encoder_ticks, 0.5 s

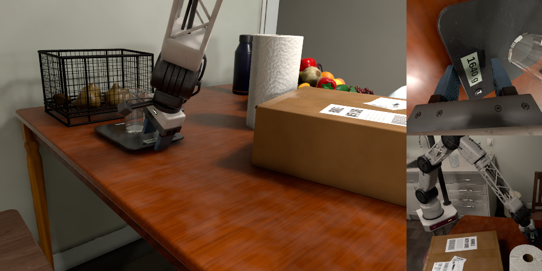R joints -29 26 23 93 31 14 45, 833 468 778, 32 32 -89, 63 63 45, 52. Camera 47 300 1052, 95 6 -32, 7 -100 4
1724,2342,2315,3105,2405,2208,2555,52

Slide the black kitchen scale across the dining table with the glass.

1724,2339,2318,3105,2411,2207,2549,51
